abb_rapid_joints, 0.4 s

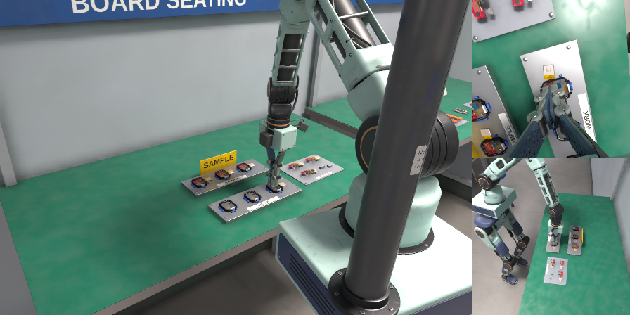R joints -3 46 -12 106 18 30 55, 508 -57 836, 1 0 -100, -97 -24 -1, 0. Torso joints 403. Base. Camera -344 435 1413, 82 -35 -46, -39 -92 3
MoveAbsJ [-2.8,46.2,-12.3,105.5,18.3,29.8,54.7], vmax, fine, tool0;
g_MoveTo 0.0;
Set_torso [402.6];
Set_base [0.0,0.0,0.0];

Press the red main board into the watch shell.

MoveAbsJ [-3.0,45.2,-12.6,105.9,18.0,30.6,54.8], vmax, fine, tool0;
g_MoveTo 0.2;
Set_base [-0.2,-0.1,0.0];
